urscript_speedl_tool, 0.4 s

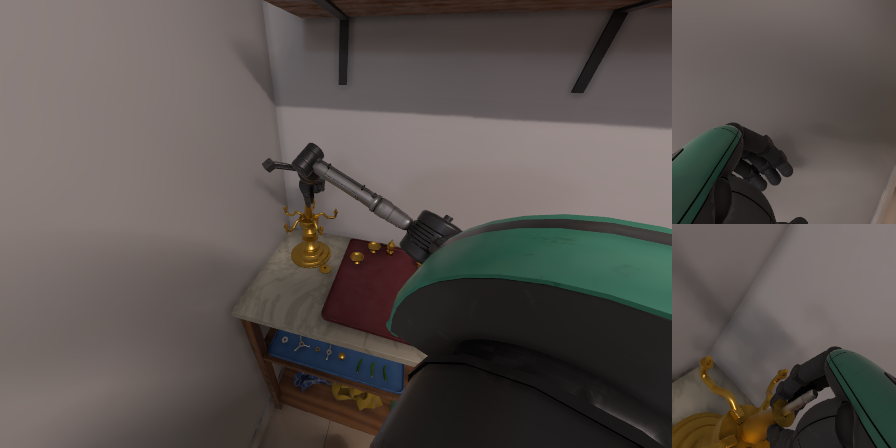R -86 366 650, -3 99 10, -1 -10 99, 10, tips 14 36 124, 23 63 125, 5 58 124, -10 43 56, -22 42 51. L -346 615 -73, -1 100 -5, 68 -3 -73, 39, tips 15 -20 124, 21 -74 125, 4 -74 126, -12 -75 122, -28 -76 109. Base. Head -46 34. Camera 602, 1 57 82, 100 -1 0

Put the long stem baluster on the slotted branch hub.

speedl(in_tool([0.000, -0.001, 0.010, 0.00, 0.00, 0.00]), a=5) # right
rq_move(255) # right
set_thumb([-0.001, -0.012, 0.005]) # right
set_index([0.000, 0.008, 0.003]) # right
set_middle([0.000, 0.000, 0.000]) # right
set_ring([0.000, 0.000, 0.000]) # right
set_little([0.000, 0.000, 0.000]) # right
speedl(in_tool([0.000, 0.000, 0.000, 0.00, 0.00, 0.00]), a=5) # left
rq_move(152) # left
set_thumb([0.000, 0.000, 0.000]) # left
set_index([0.000, 0.000, 0.000]) # left
set_middle([0.000, 0.000, 0.000]) # left
set_ring([0.000, 0.000, 0.000]) # left
set_little([0.000, 0.000, 0.000]) # left
set_base([0.000, 0.000, 0.000])
set_head([0.00, 0.00])
